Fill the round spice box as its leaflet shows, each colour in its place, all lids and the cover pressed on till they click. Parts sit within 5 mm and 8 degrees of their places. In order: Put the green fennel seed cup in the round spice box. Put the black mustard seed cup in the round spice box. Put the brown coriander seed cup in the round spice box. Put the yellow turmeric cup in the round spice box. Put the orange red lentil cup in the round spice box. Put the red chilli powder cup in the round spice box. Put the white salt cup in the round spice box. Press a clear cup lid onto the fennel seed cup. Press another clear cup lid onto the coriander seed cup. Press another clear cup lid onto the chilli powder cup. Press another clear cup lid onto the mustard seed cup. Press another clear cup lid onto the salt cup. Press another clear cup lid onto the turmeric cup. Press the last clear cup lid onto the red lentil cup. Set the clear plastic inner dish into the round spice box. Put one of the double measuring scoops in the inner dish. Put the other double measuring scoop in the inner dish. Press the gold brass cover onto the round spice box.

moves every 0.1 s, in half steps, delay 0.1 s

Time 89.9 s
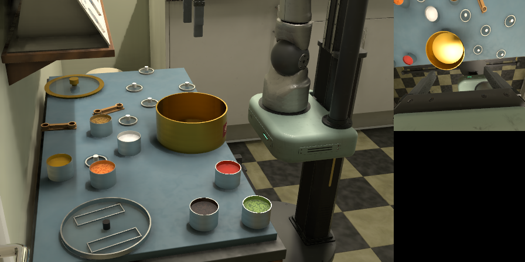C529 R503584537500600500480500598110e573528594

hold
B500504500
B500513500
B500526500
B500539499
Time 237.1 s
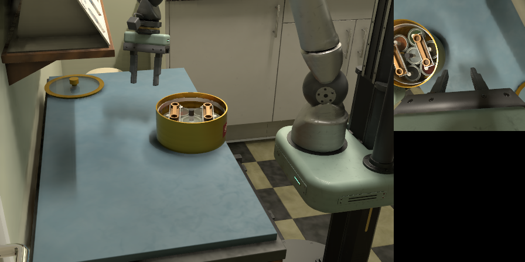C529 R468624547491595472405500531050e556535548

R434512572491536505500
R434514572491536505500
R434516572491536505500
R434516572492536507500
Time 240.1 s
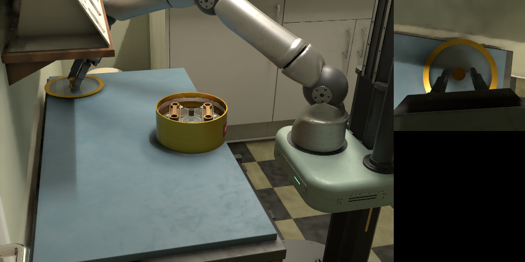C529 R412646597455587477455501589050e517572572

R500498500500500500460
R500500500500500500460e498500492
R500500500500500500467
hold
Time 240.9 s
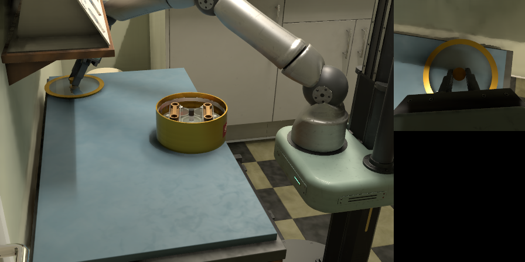C529 R413646596456587477455501589027e517571571

R553466471
R573460454
R583456444
R582460439
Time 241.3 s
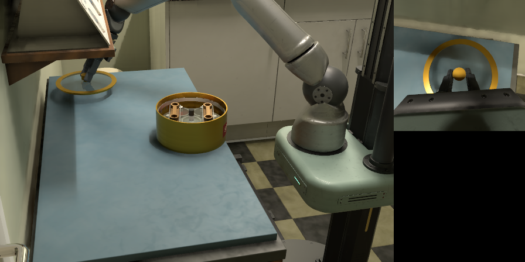C529 R427638587455586477455500589027e530554564

R582462439
R584464438
R583464436
R582466435
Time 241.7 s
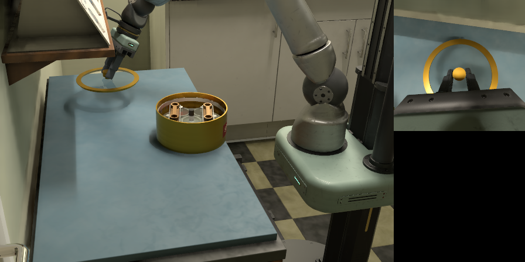C529 R446630574455586477455500589027e548540556

R581466433
R581468433
R582470430
R580470431502498499500
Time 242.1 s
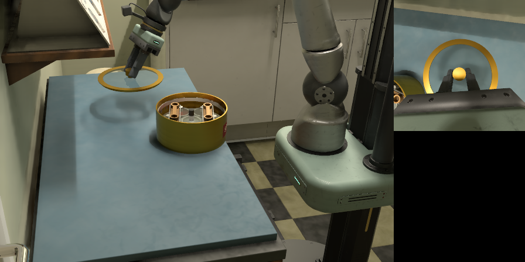C529 R467623557455586477455500589027e567531547

R580472431
R581476428
R580480427
R579484425
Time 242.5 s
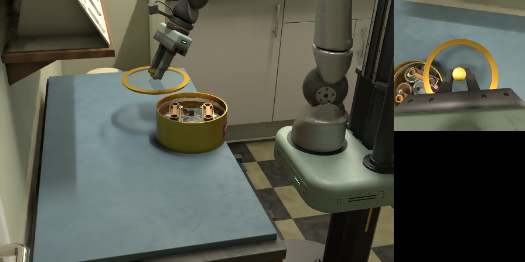C529 R483618543455587478455499589027e589528541

R576490424
R572498425
R558510433
R544520441
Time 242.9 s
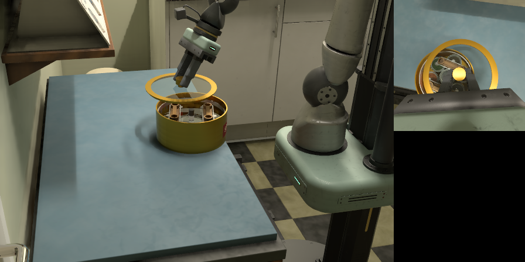C529 R499619525455587478455499589027e606529537

R525522460
R512518477
R504510488
hold
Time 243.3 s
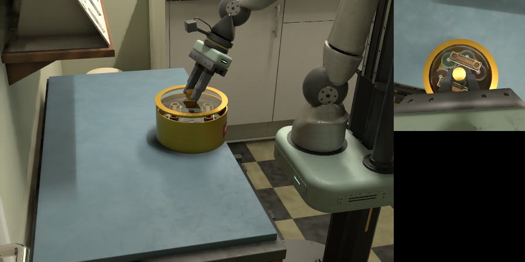C529 R502623521456587477454500589027e608530537

hold
hold
R498502501
R498506501
R501508502
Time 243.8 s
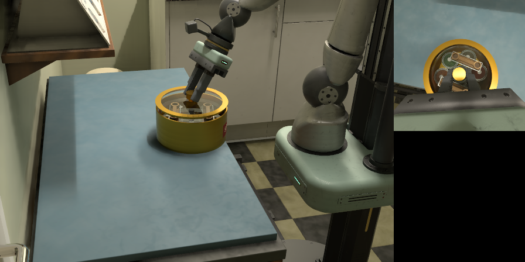C529 R502623521456587477454500589027e607529537

R503510501
R500510500
R500512500
R502516499
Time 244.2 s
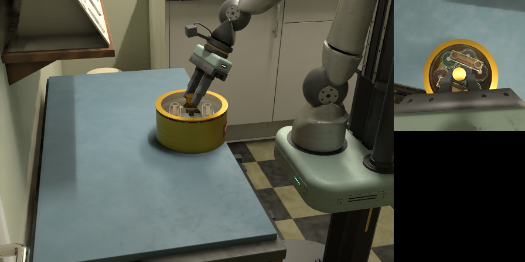C529 R502626521456587477454500589027e605529537

R500518500
R500522500
R500526500
R500524500501502497500
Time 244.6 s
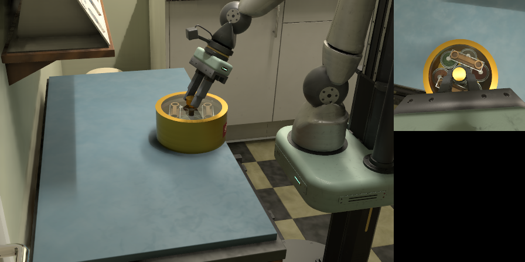C529 R502627521455586477454500589027e605529538

hold
hold
R501514502
R501508502
R501504502
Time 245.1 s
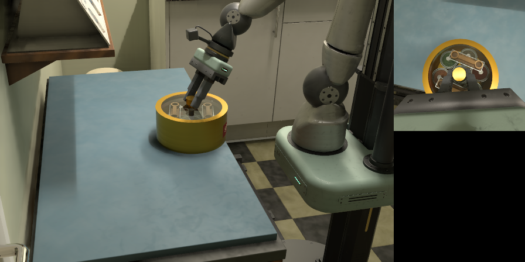C529 R502627521454586477454500589027e605529538

R500500500
R500498500
R500496500
hold
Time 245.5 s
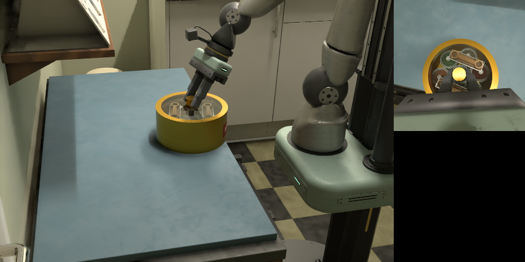C529 R502627521455587477455500589027e605529538

hold
R500498500
R500500500500500500523
hold
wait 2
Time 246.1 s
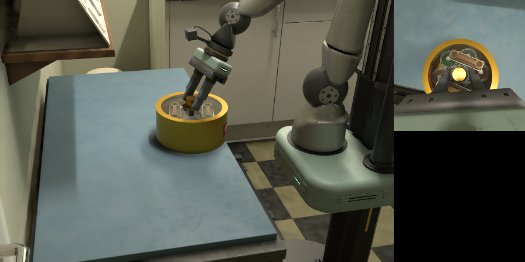C529 R502627521455587477455500589050e605529538

hold
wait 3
Re499500510
Re498500520
Re498500524
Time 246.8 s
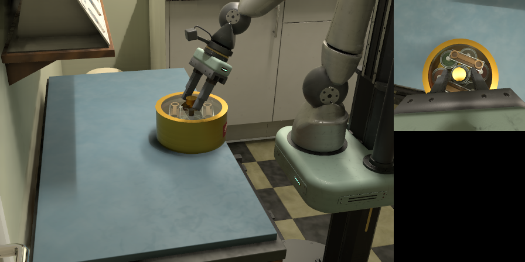C529 R502627521455587477455500589050e605529540

Re498500524
Re497500523
Re497500523
Re497502525
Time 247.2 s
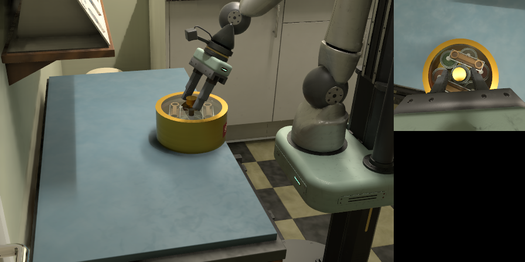C529 R502627521455587477455500589050e604529545

Re497502525
Re495502524
Re495502524
Re497502525
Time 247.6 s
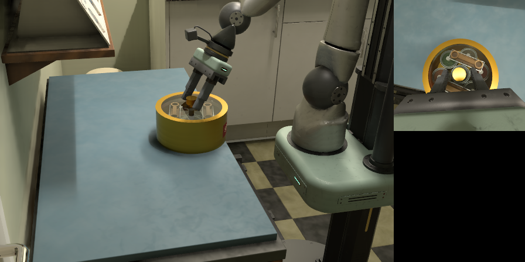C529 R502627521455587477455500589050e603530551

Re495502526
Re495502526
Re495504526
Re495504526
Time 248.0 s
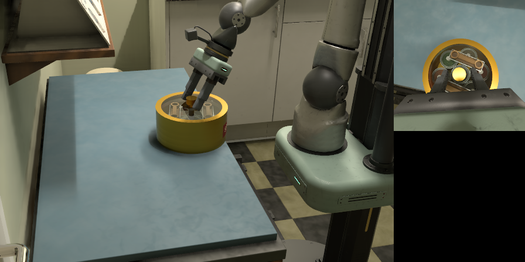C529 R502627521455587477455500589050e602530557

Re495504526
Re494506529
Re492506530
R500498500500500500530e493506532
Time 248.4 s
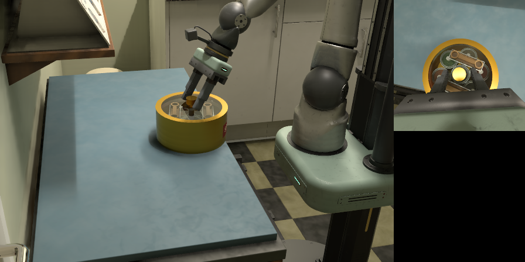C529 R502627521455587477455500589050e601531563

R501482502e506508529
R504460502
R511434507
R518416510
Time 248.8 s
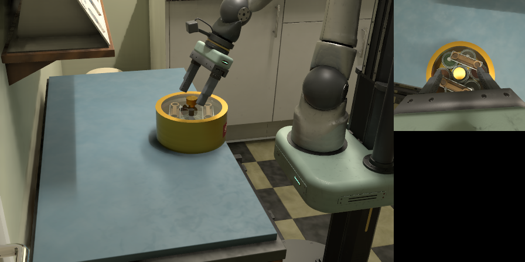C529 R503619521455587477455500589080e606534570

R522416510e541526550
R521426508e526528552
R517446509e519520535
R513464506e510514524
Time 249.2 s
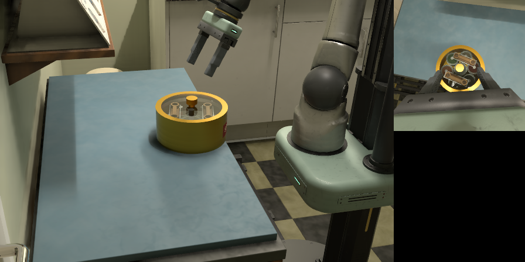C529 R508602524455587477455500589080e613539579

R507482503e501508518
R503494501
hold
hold
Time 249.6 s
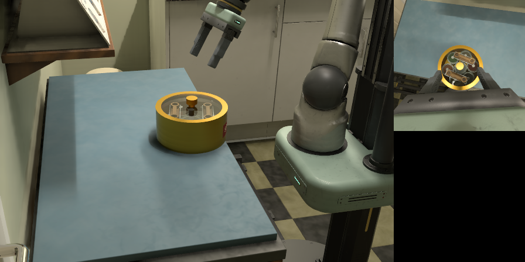C529 R509600524455587477455500589080e613540582

hold
hold
hold
hold
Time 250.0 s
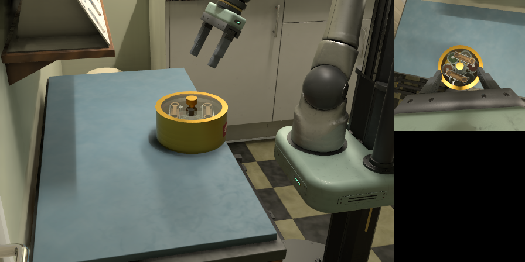C529 R508600524455587477455500589080e613540582

hold
hold
hold
hold
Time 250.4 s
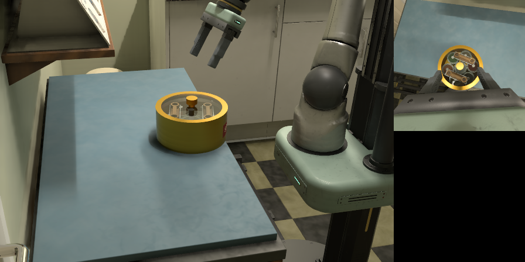C529 R508600524455587477455500589080e613540582

done
